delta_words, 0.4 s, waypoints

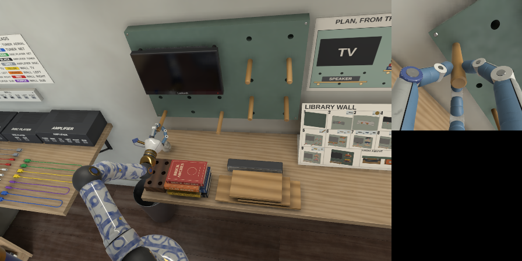R -365 989 962, 20 -4 98, 84 -51 -20, 13, tips 0 -14 145, 15 8 145, -11 7 145. Base. Camera 1186, -13 73 67, 98 18 0

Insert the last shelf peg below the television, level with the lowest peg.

R right 1 up 1 away 3 open 3t500497500i501500500m499501500 B500500500
